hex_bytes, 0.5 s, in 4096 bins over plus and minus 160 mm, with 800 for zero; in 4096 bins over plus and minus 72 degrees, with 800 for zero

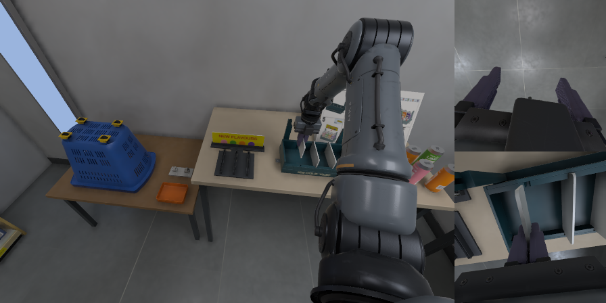R 325 592 650, 0 100 0, 99 0 -12, 8. L -451 778 -82, 0 100 0, 34 0 94, 94. Base. Head -70 45. Camera 1523, 0 71 71, 100 0 0

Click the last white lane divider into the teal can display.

809864877800800800FFF800800800800800800000800800800800800
